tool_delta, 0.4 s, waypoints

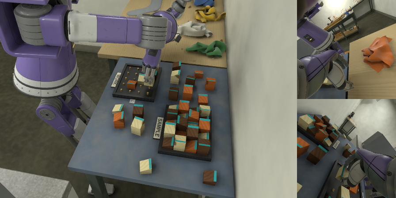R 2 655 778, -18 98 -4, -27 -9 -96, 31, tips 16 23 124, 24 71 125, 6 69 125, -10 44 56. L 69 612 1068, -1 100 1, 98 1 20, 51, tips 15 -13 124, 23 -80 125, 6 -80 125, -10 -41 66. Base. Camera 730, -1 71 70, 100 1 0

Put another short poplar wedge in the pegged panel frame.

R502498516500500500486t503520495i498488497m500492497r500500500 L500500501500499500499t500500500i500500500m500500500r500500499 B500500500
